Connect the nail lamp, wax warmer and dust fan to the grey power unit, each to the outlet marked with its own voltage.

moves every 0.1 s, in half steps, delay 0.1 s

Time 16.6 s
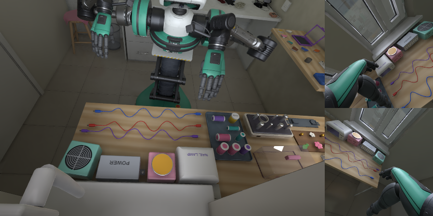C553 R448615416500600500487500401096t515488623i521606624m504606625r487607622l472604602e403612494 L548611361500600501512499599096t515512623i521394624m504394625r488393622l472396602e623599415

hold
Lm500502500
Li498500500m500519499r500511501l500502501
Li496500500m500544485r500542494l502524507
Li495500500m501556462r502564467l506554496
Lm502542456r503552448l507562468
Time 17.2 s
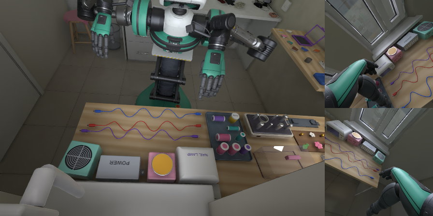C553 R448615416500600500487500401096t515488623i521606624m504606625r487607622l472604602e403612494 L548612361500600501512499599087t515512623i518395624m504427618r487421620l473410608e623599415

Li498500500m502519468r502524453l504539454
Lm501504487
Lm501501494r500500493l500499484
Lm500500495r500500498
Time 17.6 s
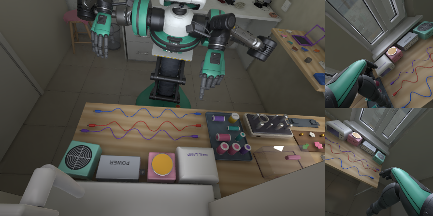C553 R448615416500600500487500401096t515488623i521606624m504606625r487607622l472604602e403612494 L548612361500600501512499599072t515512623i516395624m506456579r490460568l478461564e623599415

Rm500498500 Lr500500498l501501497
Ri498500500m500481499r500489501l500498501 Ll501500498
Ri496500500m500456485r500458494l502476507
Ri495500500m502444462r502436467l506446496
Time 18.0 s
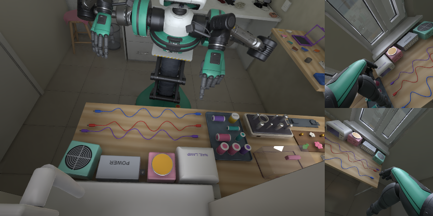C553 R448615416500600500487500401096t515488623i520606624m504595625r487600622l472603603e403612494 L548612361500600501512499599072t515512623i516395624m506456574r490460566l479461560e623599415

Rm502458456r503448447l507438468
Ri498500500m502481468r502475456l504461454
Rl502488462
Rm500499494l500500484
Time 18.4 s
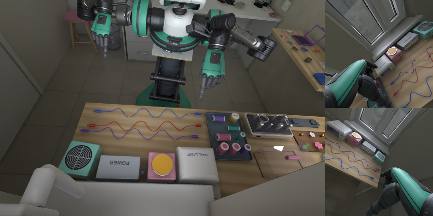C553 R448615416500600500487500401071t515488623i516604624m506544580r490539572l478538570e403612494 L548612361500600501512499599072t515512623i516394624m506456574r490460566l479461560e623599415

Rm500500495r500501495l501500495
R500492502 L500492502
R500478504498500500500e500478506 L500476504498500500500e490504496
R500460504l500501499e502458512 L500458504e482500497
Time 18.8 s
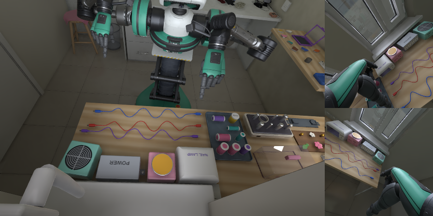C553 R448614416500600500487500401072t515488623i516605624m506543574r490540567l479538560e403611494 L548610361500600500512499599072t515512623i516394624m506456574r490460566l479461560e623599415

R502446504e503434518 L502444504e478486501
R502442506e503420522 L502440504e476478503
R500448502e505424524 L500448502e480474505
R500460498e503438520 L498462498e486474506
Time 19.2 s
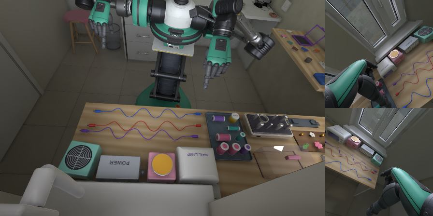C553 R449602417500600499487499401072t515488623i516605624m506543574r490540566l479539560e404598498 L548598362500600500512500599072t515512623i516394624m506456574r490460566l479461560e618596415

R500468498e503446518 L500470498e488478506
R500466498e503444520 L500468498e488478508
R500460500e505428524 L500462500e484478509
R500462498500500500500e507424524 L500464500e482478509
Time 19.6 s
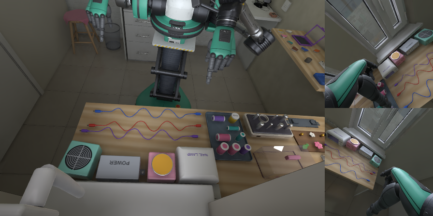C553 R449595416500600499487499401072t515488623i516605624m506543574r490540566l479539560e405585502 L548591361500600500512500599072t515512623i516394624m506456574r490460566l479461560e615591417

R500474498e505436520 L500478498e484486509
R500492496502500500500e502464510 L500494496502500500500e482504503
R500500496e500488504 L500502496e488510498
Re500502500
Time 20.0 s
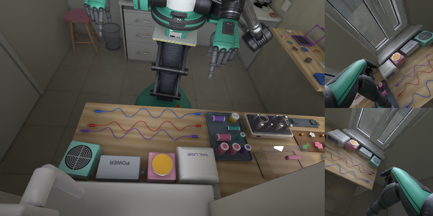C553 R448591416499600500487500401072t515488623i516605624m506543574r490540566l479539560e406571507 L548587361500600501512499599072t515512623i516394624m506456574r490460566l479461560e612588418

hold
hold
hold
B503494502
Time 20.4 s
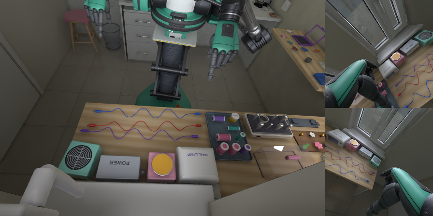C553 R448591416500600500487500401072t515488623i516605624m506543574r490540566l479539560e406571506 L548587361500600501512499599072t515512623i516394624m506456574r490460566l479461560e611589418

B510484507
L494500496 B518471513
B525461517
B529454520
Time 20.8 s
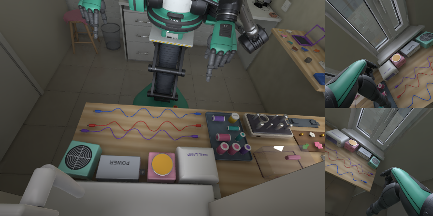C553 R443590410499600500490500401072t515488623i516605624m506543574r490540566l479539560e399571501 L544587358499600500510500600072t515512623i516394624m506456574r490460566l479461560e606589416

B532450522
B532449523
B531452521
B526459518
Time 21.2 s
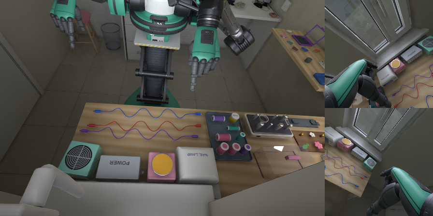C553 R426591393500600500496500400072t515488623i516605624m506543574r490540566l479539560e378571482 L530587347500600501503499600072t515512623i516394624m506456574r490460566l479461560e590589410

B520468514
B513479510
hold
hold
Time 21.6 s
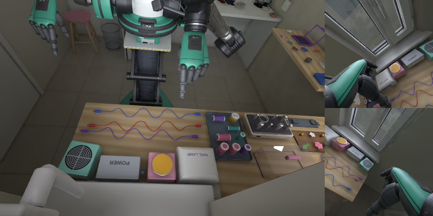C553 R416591382500600500500500400072t515488623i516605624m506543574r490540566l479539560e364571468 L523587340501600501500499600072t515512623i516394624m506456574r490460566l479461560e579589406

hold
hold
hold
hold
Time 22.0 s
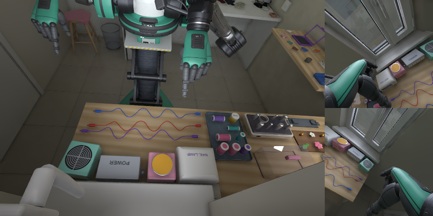C553 R418590383499600500500500400072t515488623i516605624m506543574r490540566l479539560e364571467 L524587341500600501500499600072t515512623i516394624m506456574r490460566l479461560e579589406

hold
hold
hold
hold
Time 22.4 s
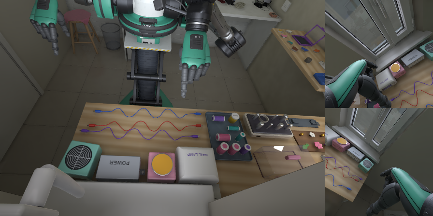C553 R418591383500600500500500400072t515488623i516605624m506543574r490540566l479539560e364571467 L524587341500600501500499600072t515512623i516394624m506456574r490460566l479461560e579589406

hold
hold
R500504496500496500500
R498510490498488502500e498510500
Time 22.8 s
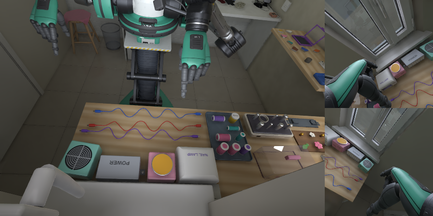C553 R417591383500600500500500400072t515488623i516605624m506543574r490540566l479539560e364571468 L523587341500600501500499600072t515512623i516394624m506456574r490460566l479461560e579589406

R495518484498480502500e498516498
R495524476496472504500e496526494
R497532468494466506500e496530490
R501538462490460506500e497538484
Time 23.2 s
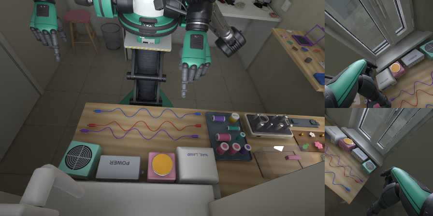C553 R417595379497600498517498401072t515488623i516605624m506543574r490540566l479539560e363574467 L524587341500600501500499600072t515512623i516394624m506456574r490460566l479461560e579589406

R505546458486454508500e495540484
R510550454482450513500e499544478
R516556449480448515500e501542472
R524556445477444517500e503532472
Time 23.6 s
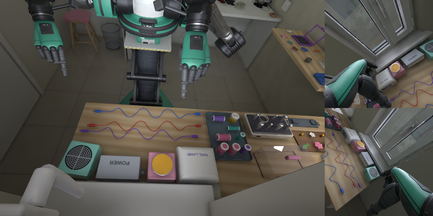C553 R417605369492599486549492413072t515488623i516605624m506543574r490540566l479539560e363583463 L524587341500600501500499600072t515512623i516394624m506456574r490460566l479461560e579590405

R530562447473444521500e507534468
R538560449471446521500e507530470
R542558453471448523500e509526468
R545554458469450523500e511522468
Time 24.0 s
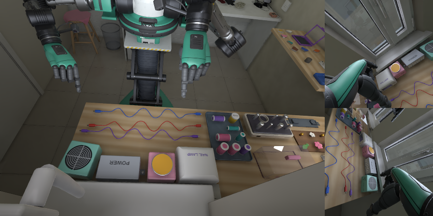C553 R424618357487592464581489442072t515488623i516605624m506543574r490540566l479539560e364591456 L524587341500600501500499600072t515512623i516394624m506456574r490460566l479461560e579589406

R543548463471454523500e511516468
R541542469473460521500e509512472
R537534475475466519500e509508476
R529526483480474515500e507506482
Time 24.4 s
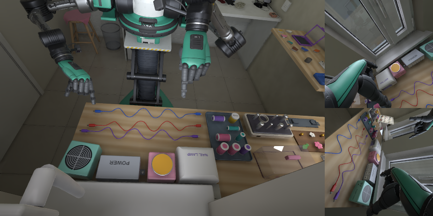C553 R433627348488581442596495473072t515488623i516605624m506543574r490540566l479539560e367595449 L524587341500600501500499600072t515512623i516394624m506456574r490460566l479461560e579589406

R522518489486480510500e506502486
R514510494492488506500
R504504498496496502500
R500502500
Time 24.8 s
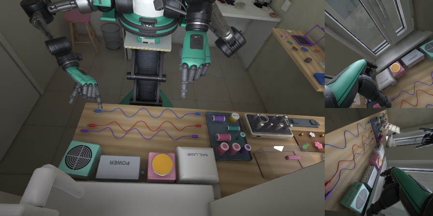C553 R437630345490574434599500485072t515488623i516605624m506543574r490540566l479539560e368596445 L524587341500600501500499600072t515512623i516394624m506456574r490460566l479461560e579589406

hold
hold
R500512496t500502501i500498501 L508512504500500496500t500498501i500502501
R498530490t500507501i500493501 L516530509500500490500t500493501i500507501
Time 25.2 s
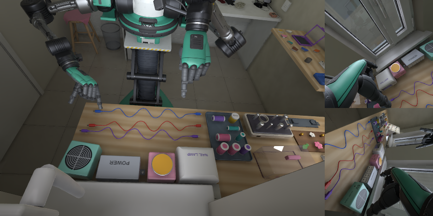C553 R437631345490574434599500485072t515488623i516605624m506543574r490540566l479539560e368596445 L524587341500600501500499600072t515512623i516395624m506456574r490460566l479461560e579589406

R497552480t500512501i499489501 L529550515501498484500t500488501i500511501
R499570474t500509501i499493501 L537568519501498482500t500486501i500512501
R499582470t500503500i500494500 L543578523501498480500i500513500
R497588468t500499499i500497500 L547584524501498480500i500513500
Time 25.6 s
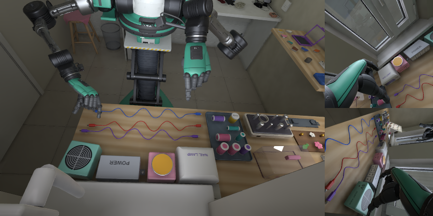C553 R437643341490575434599500485055t515499626i515595625m506543574r490540566l479539560e370600443 L530599345512599501499499600052t515499627i516407625m506456574r490460566l479461560e584594409

R495588464498500500500t500499499 L549584524501498480500t500497498i500512500
R495586464t500502500i500499500 L549586524501498480500t500492499i500512500
R497576468t500506501i500494501r500500499 L549586524501498480500t500489500i500512500e541520543
R497560474t500501500i500500501r501500500 L549586524501498480500t500489500i500512500
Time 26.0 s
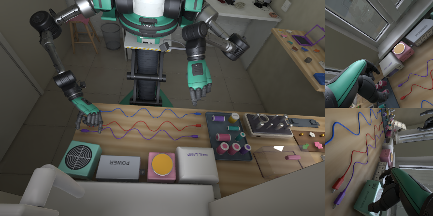C553 R436662333490574434599500485054t515499625i515592625m506543574r490540566l479539560e375608438 L541617350526597502497499600037t515491624i516423625m506456574r490460566l479461560e593601417

R497540482t500502500i500498500r500500499 L549586526501498480500t500489500i500505500
R498524488t500508500i500493500m500500498r500500498l500500498 L547588526501498480500t499490500i499505500
R500512494t500517500i501482499m500500497r500500497 L545588523501498480500t500490500
Rt500499500i500504500m500500501r500500501l500500501 L543590521501498480500t500498499i500505499
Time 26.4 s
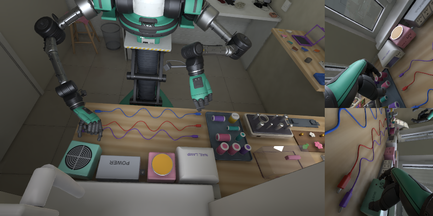C553 R435670330490574434599500485045t515505625i515586626m506543573r490540565l478539559e378613435 L552636355540592502496499600019t515479624i515432626m506457574r490460566l479461560e600605426

Rl500500501 L537594517501498480500t501488497i502516496m500500498r500499498l500500498
Rt500490499 L530596513501500480500t500497500i500501500m500500501r500500501l500500499
L524598507501500480500t501491498i501507498m500500499r500500499l500500499e496522508
Rl501500500 L518598503499498480500t500504502i499491502m500500501r500500501l500500501e488526498
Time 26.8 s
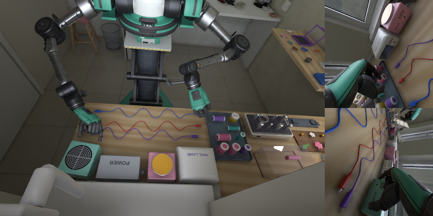C553 R435670329490574434599500485050t515502625i515591626m506543575r490540566l478539559e379613435 L560655359553585504495499600007t515470623i516440624m506457574r490460565l479461559e603610432

L510588500499498480500t499503501i499494501
L504572500501498482500
L500550498500500486500t500501500
L500530498500500490500
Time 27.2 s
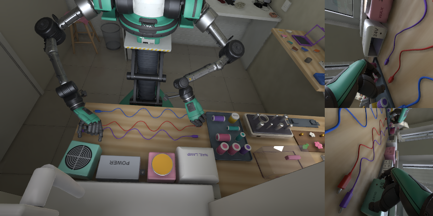C553 R435670329490574434599500485051t515501624i515592626m506543575r490540566l479539559e379613435 L563673359564577505494499600012t515473624i515434625m506457574r490460566l478461560e599616430

L500514500500500494500
hold
hold
hold
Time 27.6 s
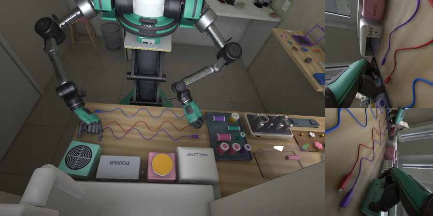C553 R435670329490574434599500485051t515501624i515592626m506543575r490540566l479539559e379613435 L563675359567574505494499600012t515473624i515434625m506457574r490460566l478461560e596618429

R498498490
R495498478e510496486
R495496474
R497496478500498502500
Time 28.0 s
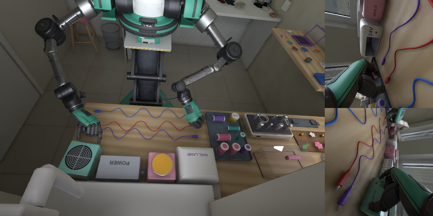C553 R435670327490574434599500485051t515501624i515592626m506543575r490540566l479539559e380613433 L563675359567574505494499600012t515473624i515434625m506457574r490460566l478461560e596618429

R493500480500494502500
R487498478498490500500
R479498477498486500500
R477498475500484500500t497500500i499500499
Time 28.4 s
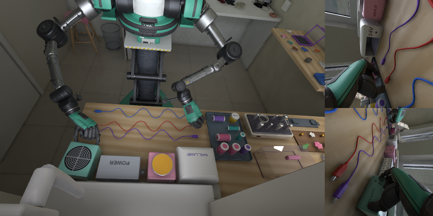C553 R433670323493574433600501490052t518501624i516593626m506543575r490540566l479539559e382614431 L563675359567574505494499600012t515473624i515434625m506457574r490460566l478461560e596618429

R481498479500486500500t496500500
R485498482498490500500t495500500
Rt494501500i497500500
hold
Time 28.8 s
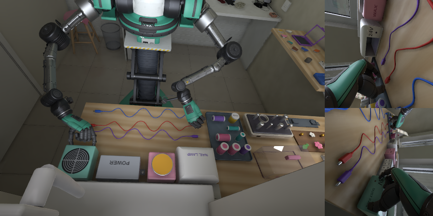C553 R430670321500575433600501500053t519500624i517592625m506543575r490540566l479539559e385616429 L563675359567574505494499600012t515473624i515434625m506457574r490460566l478461560e596618429

R498500498t493501500i496500500
R498500504t492501500
hold
R500496500t494501500i498499500
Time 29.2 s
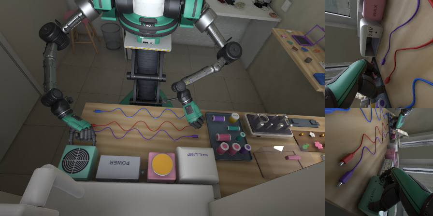C553 R430670321499574433600501500052t515501624i514593625m506543575r490540566l479539559e384616429 L563675359567574505494499600012t515473624i515434625m506457574r490460566l478461560e596618429

Ri499499500
Ri500499500
R500498498t498501500i501498500
R500496506t501505501i502494501m500500498r500500499l500500499
R500494514t501510501i502490501m500500497r500500497l500500497
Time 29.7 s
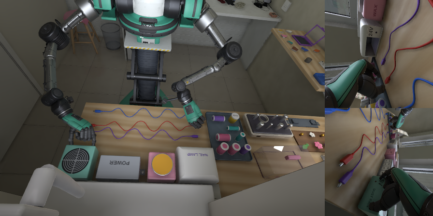C553 R430670322499574433600501499051t514501625i513591625m506543575r490540566l479539559e384615430 L563675359567574505494499600012t515473624i515434625m506457574r490460566l478461560e596618429

R501490528t502499500i501502500m501500500r500501500l500500501
R499486536500502500500t501496499i500501499m500500501r500500501
R499488530500510500500t500500499i500497499m500500502l500500502
R501494518500518500500t500508499i500489500
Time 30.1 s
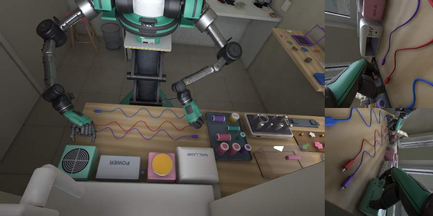C553 R430668326499574433600501499047t515504625i515589626m506543574r490540566l479539559e380614434 L563675359567574505494499600012t515473624i515434625m506457574r490460566l478461560e596618429

R502496514500528500500t500510500i500487500
R503496518500534500500t500511500i500488500
R503494522500538500500t500511500i500488500
R503494522500538498500t500509500i500495500
